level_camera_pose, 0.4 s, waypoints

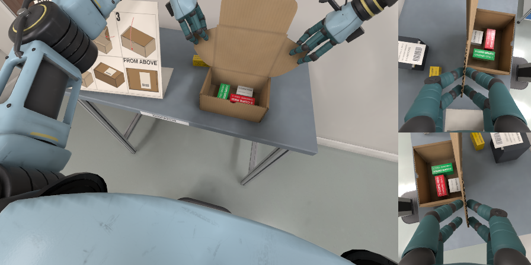R 301 276 434, -42 88 21, 44 0 90, 4, tips 19 -10 131, 19 11 131, -19 14 131, -19 -12 131. L 5 275 519, 47 88 -5, -11 0 -99, 0, tips 19 6 130, 19 -6 130, -19 -10 129, -19 3 129. Base. Head 14 60. Camera 1283, 0 87 50, 100 0 0
R575569359458588521544500590004t500500500i500500500m500500500r500500500 L501569380547588495489500401000t500500500i500500500m500500500r500500500 B500500500 E500500

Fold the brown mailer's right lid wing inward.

R575569358458588521545500589000t500508497i500488495m500488495r500512495 L501569379547588495490500401000t500475483i500535472m500534476r500469475
